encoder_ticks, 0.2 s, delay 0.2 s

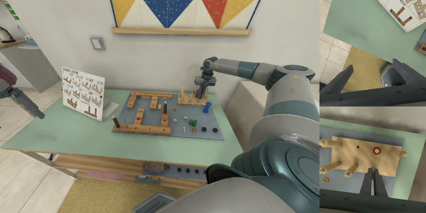R joints 96 74 -104 85 -88 82 -137, 553 -617 77, 0 0 -100, -54 -84 0, 7. L joints 107 49 -96 92 102 -97 43, 632 335 252, 0 0 -100, 0 -100 0, 128. Torso joints 662. Base. Head -28 43. Camera 126 -39 592, 64 -34 -69, -47 -88 0
3136,2893,868,3012,1052,2978,486,7,3268,2603,957,3091,3204,946,2538,128,662,0,0,2048,1730,2541

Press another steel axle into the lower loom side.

3155,2895,879,3018,1053,3009,491,0,3268,2603,957,3091,3204,946,2538,128,662,0,0,2048,1730,2541
